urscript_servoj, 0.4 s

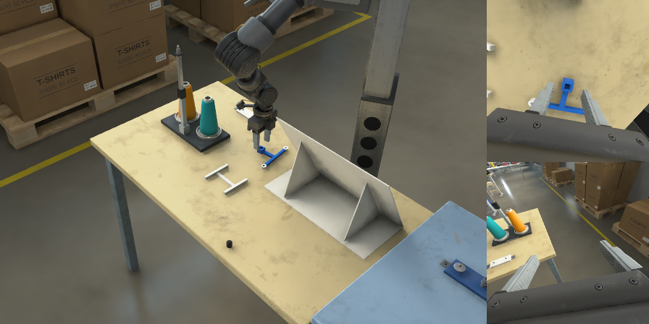R joints 6 61 -51 111 4 -5 -141, 461 -277 251, 69 58 -42, 67 -73 10, 110. L joints 48 46 -122 105 -29 -41 -68, 241 322 44, 0 0 -100, -36 -93 0, 50. Torso joints 940. Camera -158 1782 1211, 23 -73 -64, -95 -31 1
servoj([0.0991, 1.0662, -0.8940, 1.9299, 0.0618, -0.0827, -2.4612]) # right
rq_move(0) # right
servoj([0.8342, 0.8099, -2.1293, 1.8248, -0.5070, -0.7094, -1.1906]) # left
rq_move(139) # left
set_torso([0.940])

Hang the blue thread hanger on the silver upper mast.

servoj([0.7836, 0.7686, -2.1286, 1.7150, -0.4435, -0.6668, -1.2403]) # left
